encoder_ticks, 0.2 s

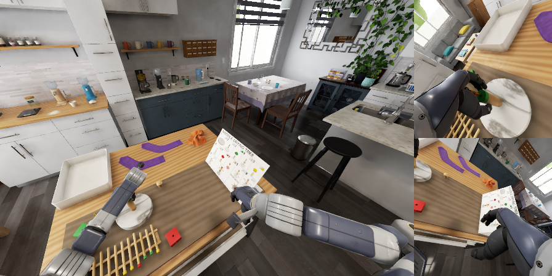R joints 58 66 -99 136 35 -83 60, 364 -121 1191, 0 0 -100, 97 26 0, 70, tips 15 5 125, 24 90 126, 6 89 125, -10 40 66, -22 39 60. L joints 50 40 -67 70 0 -94 100, 499 414 1015, 1 0 -100, 1 -100 0, 37, tips 15 -21 124, 24 -73 125, 7 -72 125, -10 -40 66, -21 -39 59. Torso joints 832. Base. Head 0 37. Camera 120 0 1707, 79 0 -61, 0 -100 0
2712,2795,927,3593,2441,1101,2734,70,15,5,125,24,90,126,6,89,125,-10,40,66,-22,39,60,2614,2500,1288,2840,2044,980,3183,37,15,-21,124,24,-73,125,7,-72,125,-10,-40,66,-21,-39,59,832,0,0,2048,2048,2472

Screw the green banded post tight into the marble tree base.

2713,2795,928,3595,2442,1100,2734,70,15,5,125,24,90,125,6,88,125,-10,40,66,-21,39,60,2473,2557,1409,2679,2090,868,3391,37,15,-21,124,24,-72,125,7,-72,125,-10,-40,66,-21,-39,59,831,0,0,2048,2049,2472
